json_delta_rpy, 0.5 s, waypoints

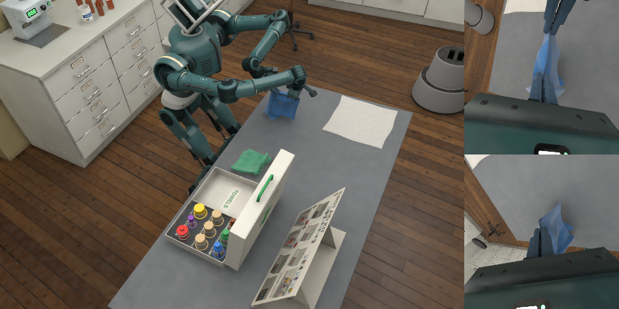R 539 42 154, -18 38 -91, -2 -92 -38, 2. L 438 39 154, 45 34 -83, -1 -93 -38, 3. Base. Camera 1055 -1300 1343, -38 56 -74, 87 49 -8

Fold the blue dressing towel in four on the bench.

{"right": {"position": {"x": -0.2, "y": -0.3, "z": -0.1}, "rotation": {"roll": -0.1, "pitch": 0.0, "yaw": -0.1}, "grip": 0.01}, "left": {"position": {"x": 0.2, "y": -0.6, "z": 0.1}, "rotation": {"roll": -0.4, "pitch": 0.0, "yaw": 0.0}}, "base": {"forward": 0.1, "left": -0.9, "turn_left": 0.0}}
